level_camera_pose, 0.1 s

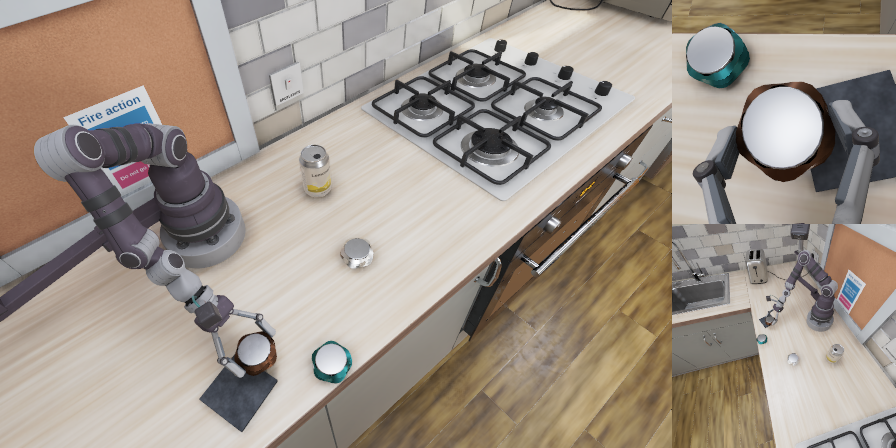R -165 608 244, 57 74 -36, -54 0 -84, 64. Camera 671, -4 77 63, 100 5 0
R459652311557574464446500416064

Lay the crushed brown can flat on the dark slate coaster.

R459652311557574464446500416054
